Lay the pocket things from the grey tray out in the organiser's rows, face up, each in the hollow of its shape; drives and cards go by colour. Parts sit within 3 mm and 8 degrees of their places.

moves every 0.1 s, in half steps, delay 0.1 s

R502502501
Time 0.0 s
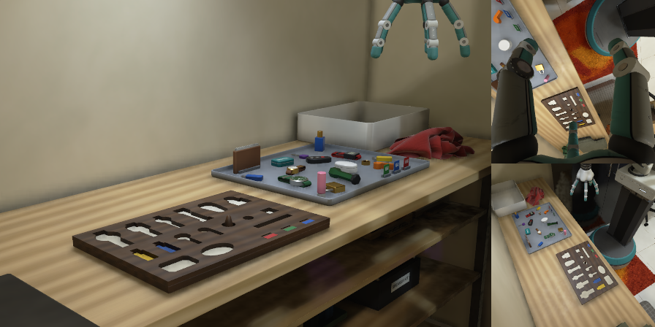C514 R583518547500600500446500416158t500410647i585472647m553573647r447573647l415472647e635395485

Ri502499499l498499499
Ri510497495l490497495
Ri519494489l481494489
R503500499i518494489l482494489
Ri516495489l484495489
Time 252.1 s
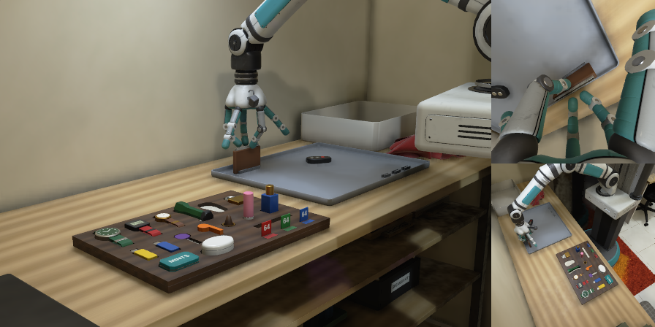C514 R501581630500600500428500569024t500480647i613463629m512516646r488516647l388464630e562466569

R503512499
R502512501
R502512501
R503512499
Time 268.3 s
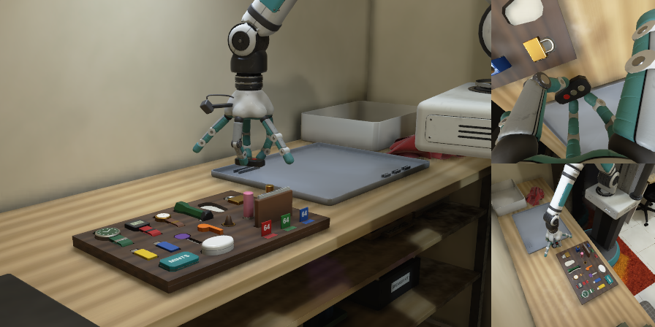C514 R501577569500600501551499586035t500476647i613463629m516523647r487520648l388464630e565442540

R441512397497526501500
R444512405497524501500
R456514421499520502500
R467518439499516502500
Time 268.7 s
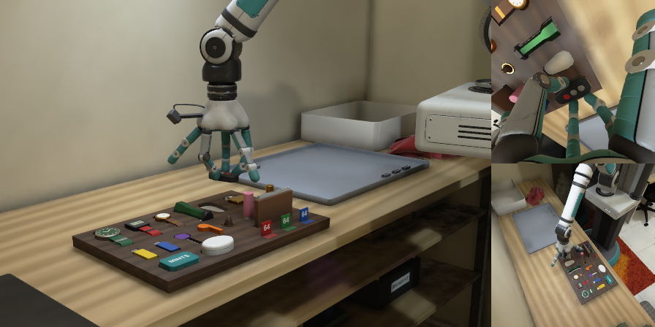C514 R487579548500600500566500575035t500476647i613463629m516523647r487520648l388464630e558445531

R480530464
R490540484497504501500
R499540496
R502532501
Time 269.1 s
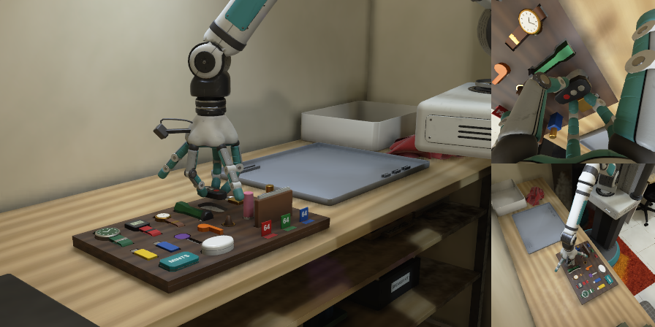C514 R483586541500600500571500571035t500476647i613463629m516523647r487520648l388464630e552450527

R504518501
hold
hold
hold
hold
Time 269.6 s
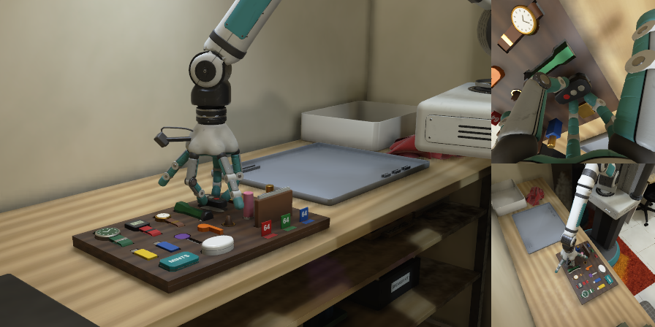C514 R483589541500600500571501571035t500476647i613463629m516523647r487520648l388464630e551452528

hold
R503500503
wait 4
R503502499
hold
R503506499
R503508499
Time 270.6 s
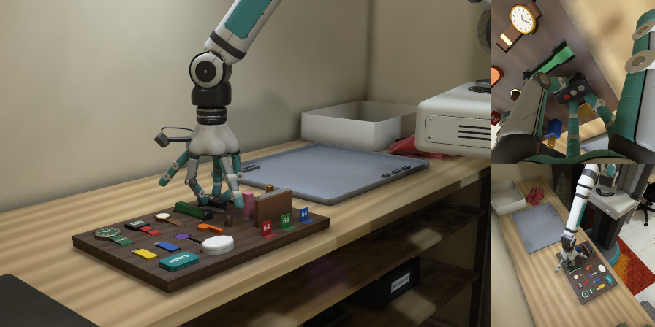C514 R484590541500600500571501571035t500476647i613463629m516523647r487520648l388464630e551452528

R502510501
R502508501
hold
hold
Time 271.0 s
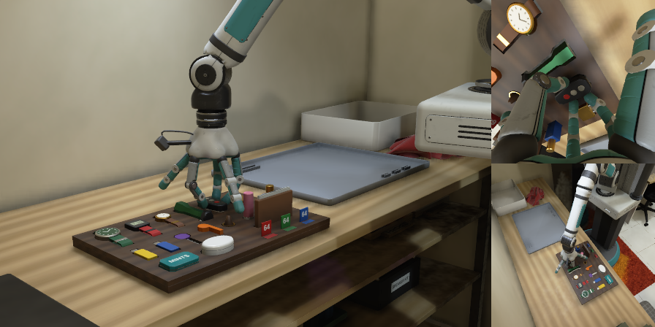C514 R484591541500600500571501571035t500476647i613463629m516523647r487520648l388464630e550453528

hold
R504494501
R504490501
hold
hold
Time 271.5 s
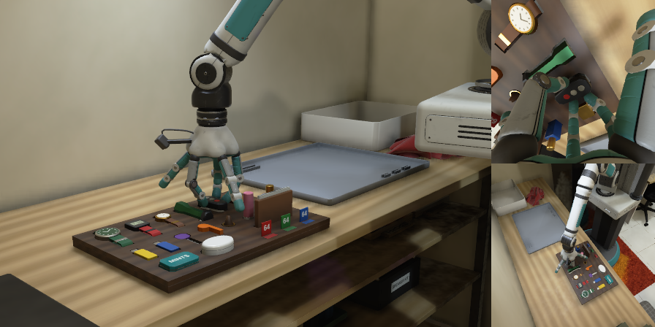C514 R484590541500600500570501571035t500476647i613463629m516523647r487520648l388464630e550452528

hold
R502500501500498500500
hold
R502502501
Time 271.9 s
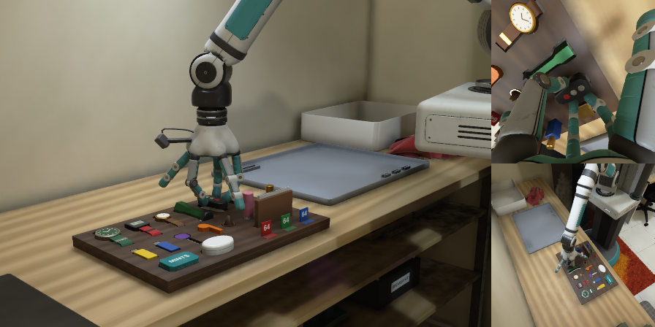C514 R484590541500600500570500572035t500476647i613463629m516523647r487520648l388464630e550452528

R502504501
R502506501
R502506501
R502506501
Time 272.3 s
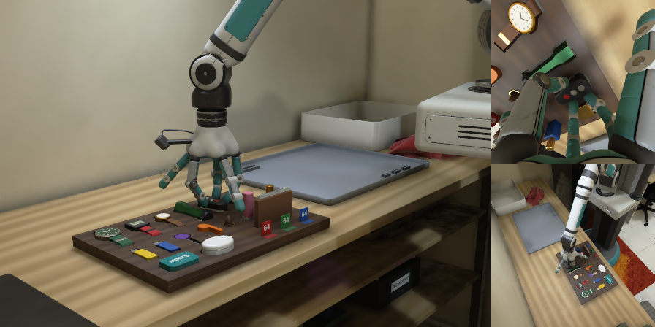C514 R484591541500600500570500572035t500476647i613463629m516523647r487520648l388464630e550453528

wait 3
Rt500499500m500499500r500499500
Rt500499500m500499500r500499500
Rm500501500r500501500
Rm501501500r500501500
Rt500500499r499501500
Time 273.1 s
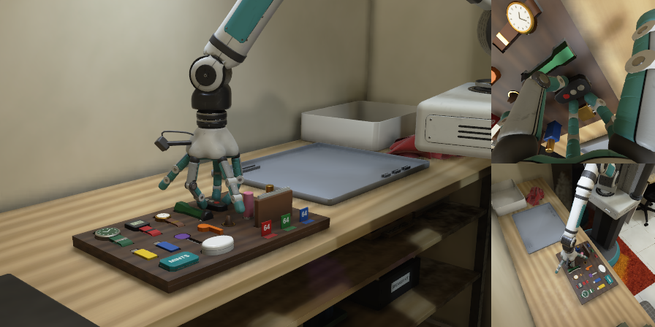C514 R484591541500600500570500572038t500474647i613463629m517524648r486521648l388464630e550453528

Rt500499500m501501500r499501500
Rt500495500m503504500r496505500
Rt500493500m504505499r494507499
Rm503503499
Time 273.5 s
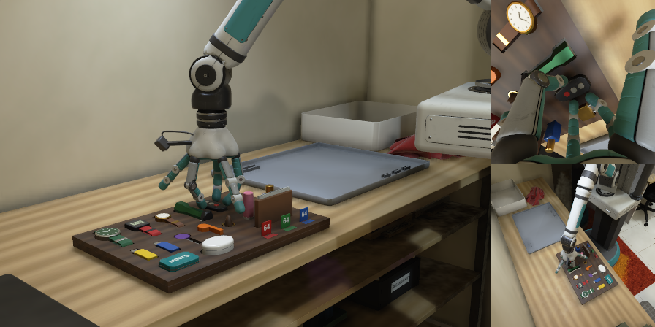C514 R484591541500600500570500572044t500471647i613463629m518526648r484524648l388464630e550453528

Rm501501499r497503499
Rm499498500r499500500
R503488499t500497500m501501500r498502500
R503468499t500494500m503504500r496505500
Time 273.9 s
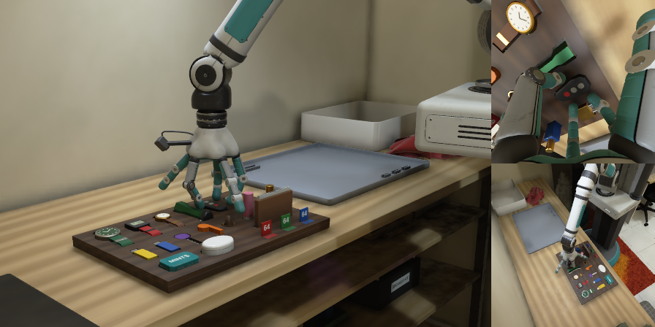C514 R484591541500600500570500572052t500467647i613463629m520528647r480527647l388464630e550453528

R504440501t500491500m505507500r494507500
R504418501t500489500m507509500r493509500
R515402507501502498500t500490500m506508500r494508500
R531394516501506498500
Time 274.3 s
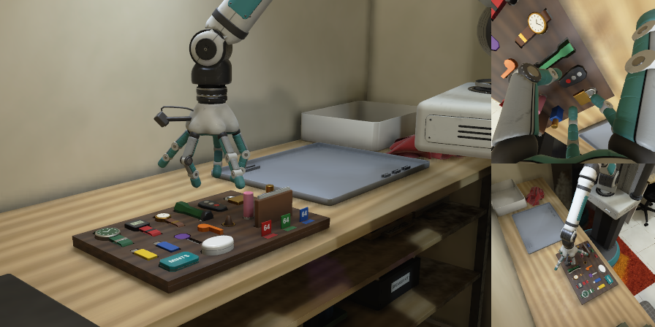C514 R484577541500600500570501571072t500456647i613463629m525535647r474535647l388464630e556446527

R552396527500510500500m502503500
R573410536500514500500
R588430545500520500500
R601452553501522498500
